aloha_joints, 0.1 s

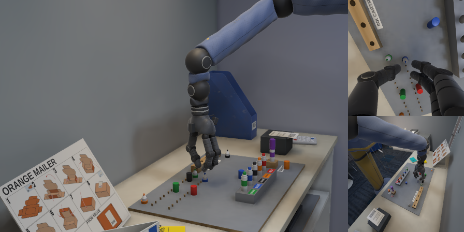R joints 92 44 -119 93 -63 3 -2, 770 -336 78, -4 4 -100, -77 63 6, 24, tips 0 -24 177, 15 23 178, -15 22 178. Torso joints 887. Base. Camera 586 1161 603, 18 -96 -23, -98 -18 -3
[1.614, 0.769, -2.069, 1.628, -1.099, 0.057, -0.032, 0.16, 0.000, -0.024, 0.177, 0.015, 0.023, 0.178, -0.015, 0.022, 0.178, 0.887, 0.000, 0.000, 0.000]

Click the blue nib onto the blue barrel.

[1.609, 0.767, -2.074, 1.625, -1.089, 0.053, -0.034, 0.16, 0.000, -0.024, 0.177, 0.015, 0.022, 0.178, -0.015, 0.022, 0.178, 0.888, 0.000, 0.000, 0.000]
